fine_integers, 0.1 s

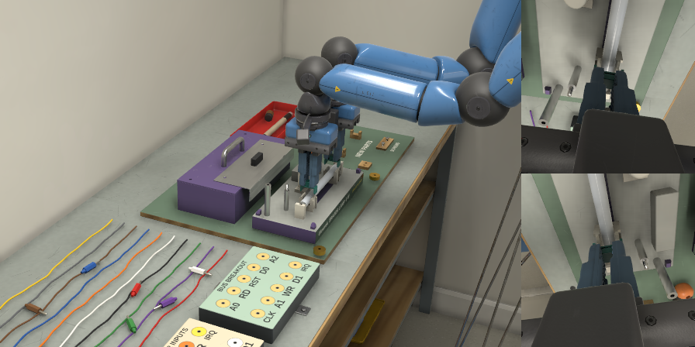R 477 -161 115, -1 0 -100, 87 -49 0, 11. L 546 -39 115, 0 0 -100, -87 50 0, 11. Base. Camera 788 1435 873, -9 -89 -45, -100 8 2
47698,-16069,11529,-27130,-15819,93,1060,54595,-3928,11451,15671,-27196,-60,1060,0,0,0

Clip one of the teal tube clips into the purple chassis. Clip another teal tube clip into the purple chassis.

47651,-16154,11144,-27135,-15817,44,0,54589,-3926,11136,15672,-27206,-12,0,-2,-7,-3
